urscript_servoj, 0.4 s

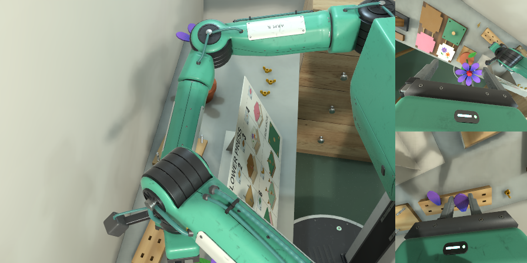R joints 83 10 -110 78 -93 68 99, 607 13 97, 1 -1 -100, 47 88 0, 34. L joints 114 44 -98 95 107 -97 51, 600 245 462, 0 0 -100, 0 -100 0, 110. Torso joints 723. Base. Camera 614 553 1143, -8 -63 -77, -99 13 0
servoj([1.4528, 0.1771, -1.9237, 1.3676, -1.6302, 1.1847, 1.7206]) # right
rq_move(175) # right
servoj([1.9830, 0.7679, -1.7071, 1.6534, 1.8760, -1.6970, 0.8850]) # left
rq_move(0) # left
set_torso([0.723])
set_base([0.000, 0.000, 0.0000])

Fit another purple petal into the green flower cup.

servoj([1.5722, 0.4647, -1.9357, 1.6761, -1.6112, 1.2075, 1.9705]) # right
rq_move(198) # right
set_base([0.000, 0.000, 0.0002])
